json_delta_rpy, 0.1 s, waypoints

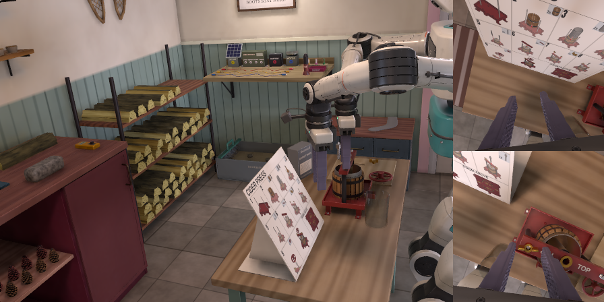R 381 -9 842, 0 0 -100, 17 -99 0, 46. L 430 241 886, 0 0 -100, 34 -94 0, 41. Base. Camera 266 1380 1445, 33 -87 -36, -94 -32 -9

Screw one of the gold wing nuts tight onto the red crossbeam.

{"right": {"position": {"x": -9.0, "y": -6.4, "z": 0.0}, "rotation": {"roll": 0.0, "pitch": 0.1, "yaw": -0.1}}, "left": {"position": {"x": -0.6, "y": -0.6, "z": 0.5}, "rotation": {"roll": 0.0, "pitch": 0.2, "yaw": 0.0}}, "base": {"forward": 0.3, "left": 0.0, "turn_left": 0.0}}
